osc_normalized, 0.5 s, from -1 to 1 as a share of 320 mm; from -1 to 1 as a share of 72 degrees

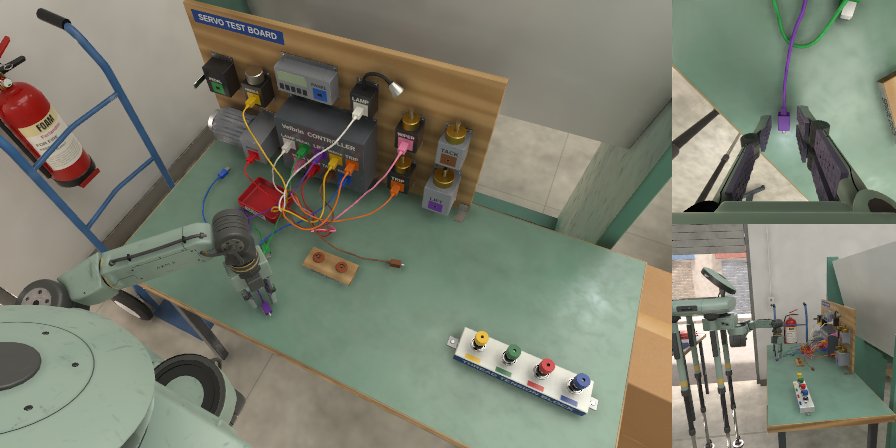R 502 98 46, -5 -7 -100, 83 -56 0, 32. Base. Camera 199 -319 1008, 48 30 -83, 45 -89 -6

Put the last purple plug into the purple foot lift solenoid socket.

[0.000, -0.001, -0.070, 0.000, 0.000, 0.000, 0.47, 0.000, 0.000, 0.000]
